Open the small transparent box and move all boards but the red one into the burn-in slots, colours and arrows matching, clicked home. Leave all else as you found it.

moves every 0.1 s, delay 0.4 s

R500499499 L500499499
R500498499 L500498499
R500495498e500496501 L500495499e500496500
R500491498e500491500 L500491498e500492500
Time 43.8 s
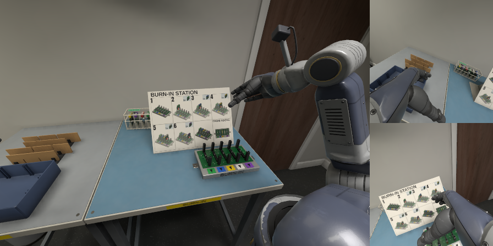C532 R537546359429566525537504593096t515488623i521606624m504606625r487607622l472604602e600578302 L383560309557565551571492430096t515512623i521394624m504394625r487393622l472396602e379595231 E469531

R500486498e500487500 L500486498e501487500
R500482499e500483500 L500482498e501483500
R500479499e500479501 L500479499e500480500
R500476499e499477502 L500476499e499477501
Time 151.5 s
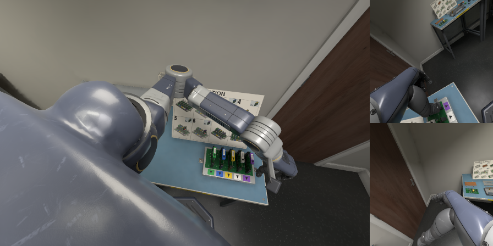C556 R636537223507566574599505487096t515488623i521606624m504606625r487607622l472604602e595568148 L568625278500600494401501515033t516486624i515420626m506456574r490460566l479461560e490581344 E545556

done
